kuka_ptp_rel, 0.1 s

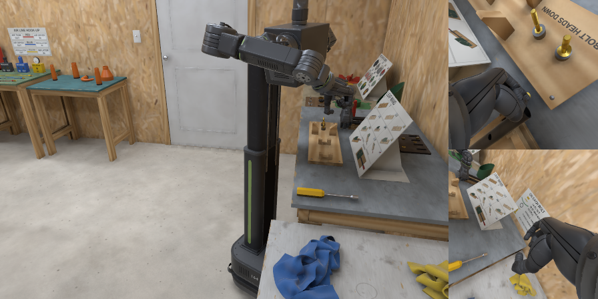R joints 38 108 -45 115 -33 51 110, 380 -358 1253, 10 18 -98, 48 85 21, 19, tips 14 18 91, 14 61 92, 5 36 62, -8 34 55, -18 33 50. L joints -54 34 23 114 -129 66 108, 139 424 893, -20 43 -88, -38 79 48, 0, tips 17 -37 67, 15 -39 104, 5 -36 63, -8 -34 55, -19 -32 50. Torso joints 926. Base. Camera 713 -1316 1595, -57 70 -43, 78 62 -3

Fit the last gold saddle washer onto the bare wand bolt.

R: GRIP(18.7)
L: PTP_REL {A1 0.55, A2 -0.04, A3 -0.54, A4 0.31, A5 -0.55, A6 0.37, A7 0.67}
